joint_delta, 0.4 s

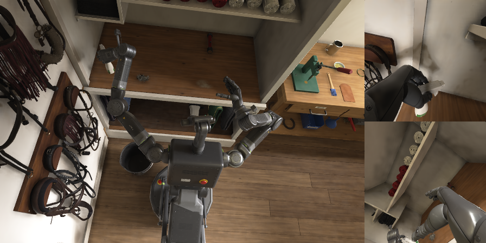R joints 122 44 -28 136 -117 88 -27, 387 -93 1241, 41 90 13, 91 -41 -1, 96, tips 15 -12 123, 21 106 124, 4 106 125, -13 107 122, -28 104 102. L joints 137 47 -82 57 32 -107 117, 636 577 1115, 62 33 -71, 46 -89 0, 18, tips 16 -29 124, 21 -62 125, 4 -62 125, -12 -61 122, -28 -59 109. Torso joints 97. Camera -305 176 2212, 44 -7 -90, 5 -99 10

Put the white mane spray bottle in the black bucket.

R499500500500500500500500 L502499501501500497499486t500470488i499517494m501508497r500503499l501502500
